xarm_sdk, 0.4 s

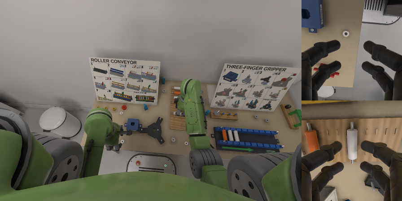R 437 -149 72, 0 0 -100, -100 3 0, 26, tips 19 -21 147, 18 21 147, -18 21 147, -18 -21 146. L 216 180 161, 0 0 -100, -100 -6 0, 33, tips 18 25 146, 18 -25 147, -18 -25 147, -18 25 147. Base. Camera 95 5 813, 47 4 -88, 8 -100 0
right.set_servo_cartesian([437.1, -149.0, 71.8, -179.7, 0.0, -91.5])
right.set_gripper_position(178)
right.move_thumb(18.6, -21.2, 146.8)
right.move_index(18.4, 21.2, 146.7)
right.move_middle(-18.4, 21.0, 146.6)
right.move_ring(-18.4, -21.4, 146.4)
left.set_servo_cartesian([215.9, 180.1, 161.0, 179.9, 0.0, -86.6])
left.set_gripper_position(225)
left.move_thumb(18.4, 24.6, 146.5)
left.move_index(18.4, -24.9, 146.6)
left.move_middle(-18.4, -24.9, 146.6)
left.move_ring(-18.4, 24.9, 146.7)
base.move(0.0, 0.0, 0.0)

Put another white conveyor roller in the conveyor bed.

right.set_servo_cartesian([436.5, -149.3, 64.7, -179.7, 0.1, -91.6])
right.set_gripper_position(159)
right.move_thumb(18.6, -19.2, 146.3)
right.move_index(18.4, 19.2, 146.2)
right.move_middle(-18.4, 19.0, 146.1)
right.move_ring(-18.4, -19.9, 145.8)
left.set_servo_cartesian([215.9, 180.2, 161.0, 179.9, -0.1, -86.6])
left.set_gripper_position(224)
left.move_thumb(18.4, 24.4, 145.9)
left.move_index(18.4, -24.7, 146.1)
left.move_middle(-18.4, -24.7, 146.1)
left.move_ring(-18.4, 24.7, 146.1)
base.move(0.1, 0.1, 0.0)
